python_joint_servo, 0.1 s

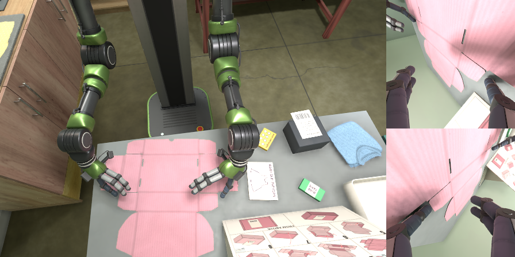R joints 9 10 85 3 -71 -68, 655 -213 48, 61 55 -57, 10 66 74, 73, tips 0 -45 146, 12 45 147, -12 45 147. L joints -1 21 73 6 -71 -76, 702 105 70, 43 -69 -57, 10 67 -74, 126, tips 0 74 146, 12 -74 147, -12 -74 147. Torso joints 659. Base. Camera 843 67 819, -46 1 -89, 12 99 -5
right.servo_j([0.151, 0.176, 1.476, 0.057, -1.236, -1.194])
right.gripper.move(0.073)
right.move_thumb(0.000, -0.045, 0.146)
right.move_index(0.012, 0.045, 0.147)
right.move_middle(-0.012, 0.045, 0.147)
left.servo_j([-0.015, 0.370, 1.273, 0.102, -1.232, -1.323])
left.gripper.move(0.126)
left.move_thumb(0.000, 0.074, 0.146)
left.move_index(0.012, -0.074, 0.147)
left.move_middle(-0.012, -0.074, 0.147)
torso.move(0.659)
base.move(0.000, 0.000, 0.000)

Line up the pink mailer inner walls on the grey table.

right.servo_j([0.141, 0.140, 1.517, 0.056, -1.242, -1.192])
right.gripper.move(0.075)
right.move_thumb(0.000, -0.046, 0.146)
right.move_index(0.012, 0.046, 0.147)
right.move_middle(-0.012, 0.046, 0.147)
left.servo_j([-0.014, 0.321, 1.334, 0.108, -1.235, -1.390])
left.move_thumb(0.000, 0.075, 0.145)
